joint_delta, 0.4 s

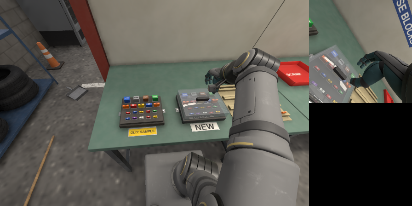R joints 31 -35 1 121 16 54 -40, 343 -111 175, 9 -19 -98, 100 3 9, 40, tips 13 13 104, 20 66 105, 6 66 105. Torso joints 404. Base. Camera 14 152 506, 62 -5 -78, -8 -100 0

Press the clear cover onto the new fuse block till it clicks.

done
